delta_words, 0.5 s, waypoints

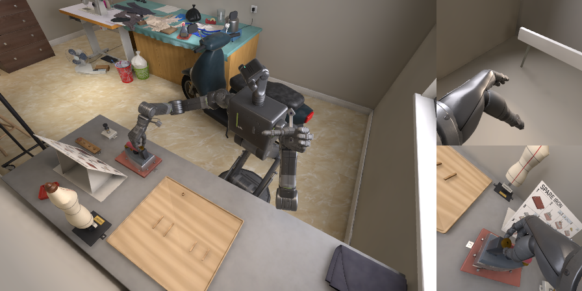R -404 914 805, -3 100 1, -59 -1 -80, 8, tips 11 30 125, 22 62 126, 6 44 70, -10 42 62, -21 40 56. L 197 425 441, -80 -44 -40, -60 59 55, 96, tips 15 12 123, 21 -106 124, 4 -106 125, -13 -107 122, -28 -104 102. Base. Camera 1088, 2 74 67, 100 -3 0

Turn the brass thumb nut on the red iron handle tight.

R right 1 open 4t507495500i492505500m500501499r500500499l500500500 L right 0 B500501500
